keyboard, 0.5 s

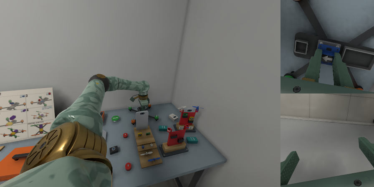R 438 362 -276, 0 100 0, -50 0 86, 110. L 21 450 592, 1 100 0, -23 0 97, 21. Base. Head 60 26. Camera 499, 0 44 90, 100 0 0

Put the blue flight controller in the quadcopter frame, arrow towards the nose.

L> f4 x21
